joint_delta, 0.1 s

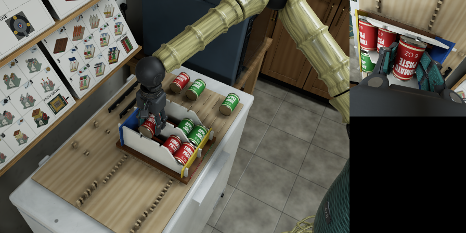R joints 129 42 49 102 -64 -74 -21, 745 -236 1010, -1 -1 -100, 92 -39 0, 53. Torso joints 577. Camera 600 485 1884, 6 -66 -75, -99 -14 4

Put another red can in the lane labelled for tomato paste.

R488500493506488518506490
